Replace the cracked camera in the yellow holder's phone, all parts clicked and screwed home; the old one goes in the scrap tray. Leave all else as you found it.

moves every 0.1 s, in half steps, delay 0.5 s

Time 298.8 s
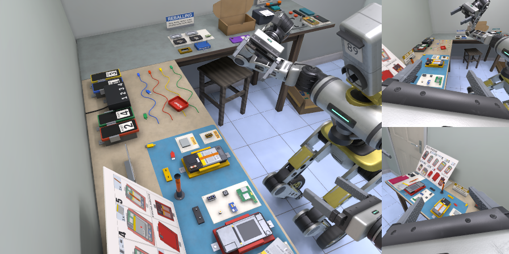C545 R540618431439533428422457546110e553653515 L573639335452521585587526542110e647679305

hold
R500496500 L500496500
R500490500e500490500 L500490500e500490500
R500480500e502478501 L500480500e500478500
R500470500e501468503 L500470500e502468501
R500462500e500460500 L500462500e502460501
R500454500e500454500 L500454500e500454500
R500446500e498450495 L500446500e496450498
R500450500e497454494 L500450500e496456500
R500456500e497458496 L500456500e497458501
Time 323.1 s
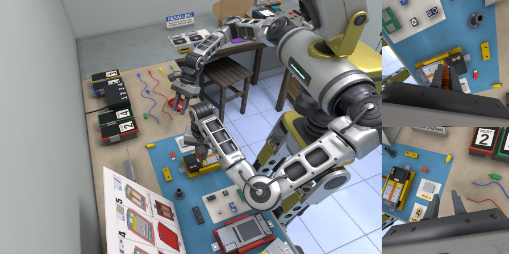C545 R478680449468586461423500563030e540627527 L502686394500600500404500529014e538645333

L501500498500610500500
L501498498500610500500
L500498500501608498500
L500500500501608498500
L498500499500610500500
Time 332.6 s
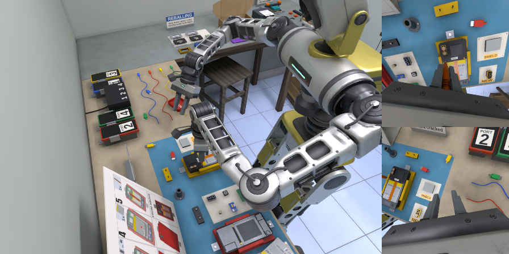C545 R479680449468586461423500563030e540627527 L502686394500600499496501600014e534634329

L500494500500436500500
L498484504
L495482513500508500500
L492490520500524500500
L489498526500530500500
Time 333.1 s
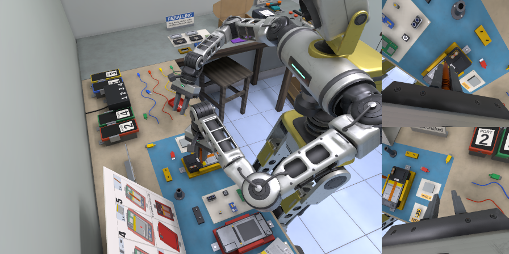C545 R479680449468586461423500563030e540627527 L502686394500600500414500551014e537640331

L490500528500532500500
L490500528500532500500
L488500528500532500500
L488500528502534501500
L491502527502532501500
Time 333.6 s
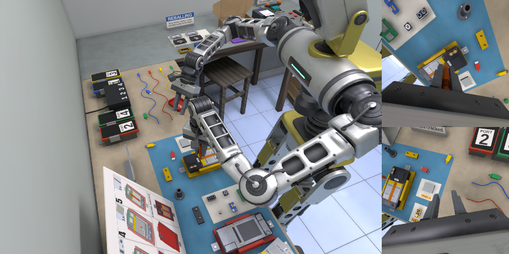C545 R479680449468586461423500563030e540627527 L501683397500600500411500546014e535640334

L495508518500522500500
L497514510500518500500
L498512504500548500500
L499506502500584500500
L500500500500602500500
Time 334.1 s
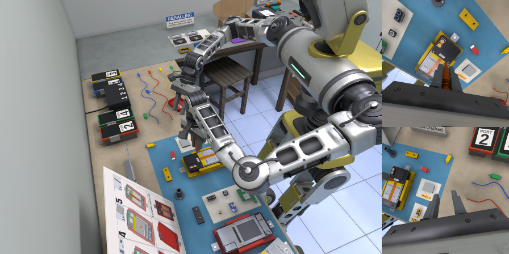C545 R478680449468586461423500563030e540627527 L498684405500600500430500571014e532637341

L501500498500606500500
L498500499500606500500
L498500499500606500500
L500500500500606500500
L500498500500606500500
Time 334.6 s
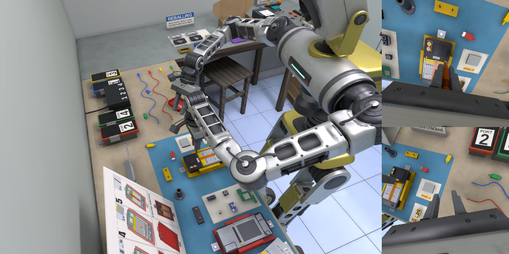C545 R479680449468586461423500563030e540627527 L497686407500600500473500596014e530635343

L502500501500606500500
L500500500500604500500
L501500498500604500500
L498498499500606500500e498492499
L500500500501606498500
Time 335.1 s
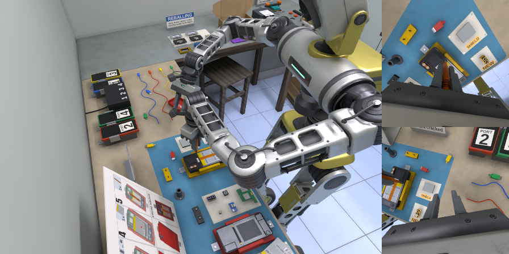C545 R479680449468586461423500563030e540627527 L497686407500600500567500574014e528629342

L500502500501606498500
L500502500500606500500
L499500502499606502500
L499500502500606500500
L500500500500606500500
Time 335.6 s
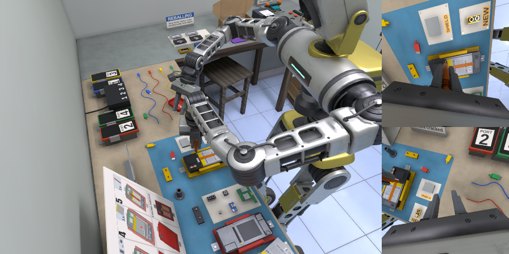C545 R478680449468586461423500563030e540627527 L497686407500600500599500483014e527625341

L500500500500606500500
L500500500500606500500
L500500500500606500500
L500500500500598500500
L500502500500562500500
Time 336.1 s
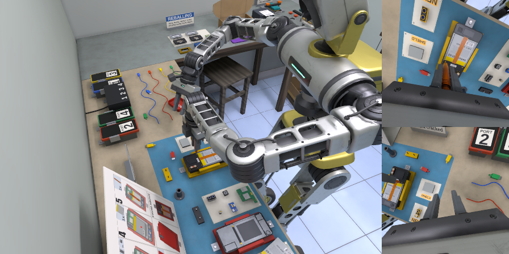C545 R479680449468586461423500563030e540627527 L497686407500600500538500408014e526622342

L500506500
hold
hold
hold
L500506500500454500500
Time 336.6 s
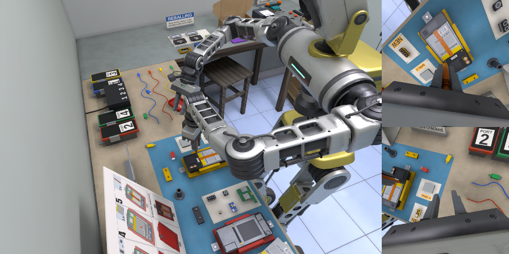C545 R479680449468586461423500563030e540627527 L497686407500600500448500415014e526619342

L500506500500406500500
L500506500500390500500
L500506500500388500500
L500506500500388500500e504522500
L500506500500388500500
L500506500502388501500
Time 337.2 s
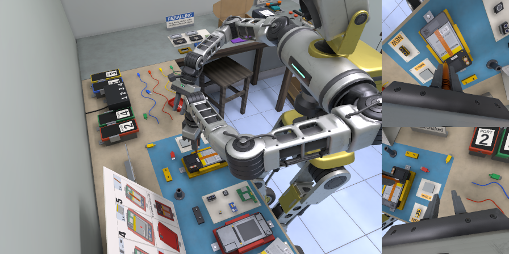C545 R479680449468586461423500563030e540627527 L497686407500600500465500406014e526619342

L500506500502388501500
L500506500500388500500
L500506500500386500500
L500506500502386501500
L500506500502388501500
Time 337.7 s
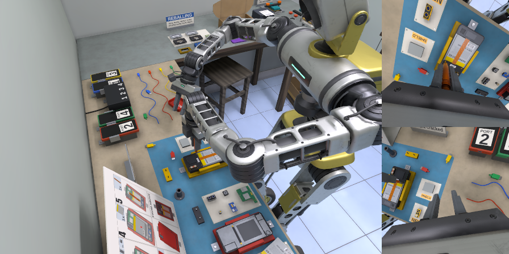C545 R479680449468586461423500563030e540627527 L497686407500600499563499422014e526623342

L500506500500388500500
L500506500500388500500
L500506500500388500500
L500506500500388500500
L500506500500388500500e510528503
